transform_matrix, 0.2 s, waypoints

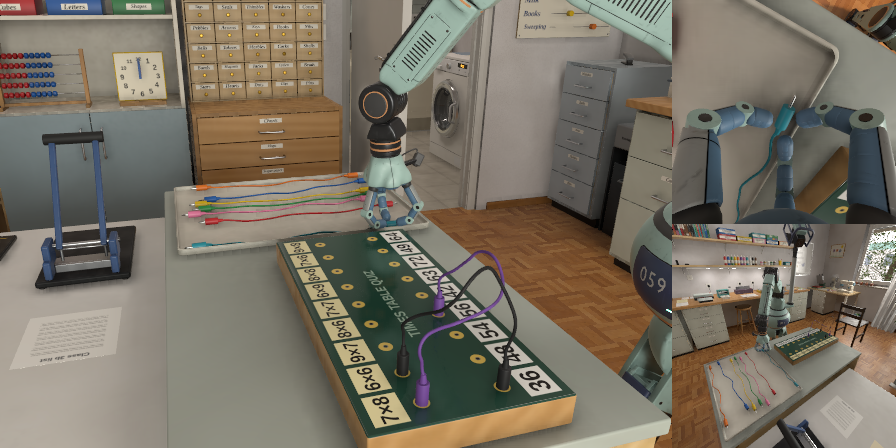R 384 -394 13, -9 -1 -100, 8 100 -2, 27, tips 0 -21 133, 19 11 132, -17 11 131. Base. Camera 765 611 436, -24 -90 -37, -97 26 0
matrix: -0.993 0.081 -0.088 0.384 0.082 0.997 -0.013 -0.394 0.086 -0.020 -0.996 0.013; gripper: 0.027; thumb: 0.000 -0.021 0.133; index: 0.019 0.011 0.132; middle: -0.017 0.011 0.131
base: 0.000 0.000 0.000

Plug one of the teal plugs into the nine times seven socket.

matrix: -0.992 0.082 -0.091 0.383 0.084 0.996 -0.012 -0.402 0.090 -0.020 -0.996 0.006; gripper: 0.028; thumb: 0.000 -0.022 0.132; middle: -0.020 0.011 0.134
